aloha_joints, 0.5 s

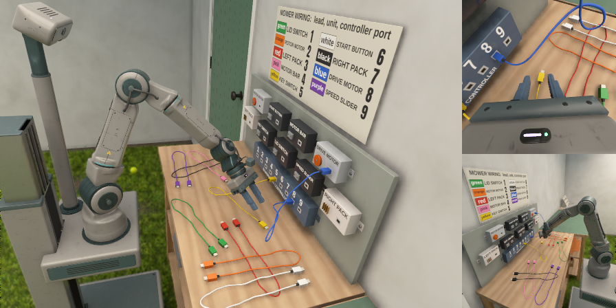R joints -25 17 -35 119 -54 22 95, 577 -146 911, 47 -50 -73, -78 -62 -8, 36. Torso joints 375. Base. Camera 197 -908 1562, 29 83 -48, 95 -29 7
[-0.444, 0.296, -0.608, 2.068, -0.951, 0.380, 1.658, 0.33, 0.375, 0.000, 0.000, 0.000]

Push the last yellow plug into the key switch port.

[-0.414, 0.332, -0.593, 2.052, -0.934, 0.364, 1.628, 0.33, 0.375, 0.000, 0.000, 0.000]
